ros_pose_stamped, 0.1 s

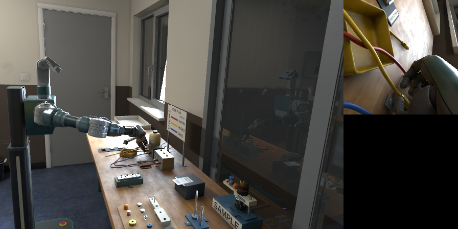R 668 -108 38, 46 4 -89, -1 100 4, 7, tips 17 31 106, 18 63 108, 6 43 74, -10 41 65, -21 39 59. Base. Camera 170 -1677 653, 40 90 -20, 92 -39 5
pose: {position: {x: 0.6677, y: -0.1078, z: 0.0383}, orientation: {x: 0.001, y: 0.971, z: 0.023, w: 0.238}}
gripper: {position: 0.0068}
thumb: {thumb_x: 0.0173, thumb_y: 0.0313, thumb_z: 0.1061}
index: {index_x: 0.0181, index_y: 0.0627, index_z: 0.1078}
middle: {middle_x: 0.0064, middle_y: 0.0435, middle_z: 0.0743}
ring: {ring_x: -0.0101, ring_y: 0.0411, ring_z: 0.0648}
little: {little_x: -0.0212, little_y: 0.0388, little_z: 0.0593}
base: {forward: 0.0000, left: 0.0000, turn_left: 0.000}

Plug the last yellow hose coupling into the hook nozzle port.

pose: {position: {x: 0.6591, y: -0.1038, z: 0.0616}, orientation: {x: -0.001, y: 0.969, z: 0.017, w: 0.247}}
gripper: {position: 0.0062}
thumb: {thumb_x: 0.0172, thumb_y: 0.0322, thumb_z: 0.1063}
index: {index_x: 0.0176, index_y: 0.0628, index_z: 0.1079}
middle: {middle_x: 0.0063, middle_y: 0.0434, middle_z: 0.0738}
ring: {ring_x: -0.0100, ring_y: 0.0401, ring_z: 0.0655}
little: {little_x: -0.0207, little_y: 0.0388, little_z: 0.0593}
